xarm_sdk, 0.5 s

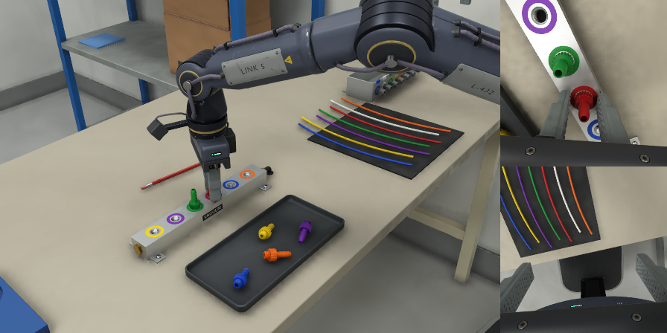R 445 15 1091, 0 0 -100, 0 -100 0, 110. L 529 567 845, 1 0 -100, 93 -37 1, 28. Camera -136 994 1383, 67 -52 -53, -63 -78 -3
right.set_servo_cartesian([445.4, 15.1, 1090.9, 179.9, 0.1, 0.0])
right.set_gripper_position(850)
left.set_servo_cartesian([528.8, 567.2, 844.9, 179.7, 0.0, 68.0])
left.set_gripper_position(215)

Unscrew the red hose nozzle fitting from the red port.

right.set_servo_cartesian([445.5, 15.1, 1090.9, 179.9, 0.1, 0.0])
left.set_servo_cartesian([529.4, 566.7, 844.5, 179.7, 0.0, 68.0])
left.set_gripper_position(0)
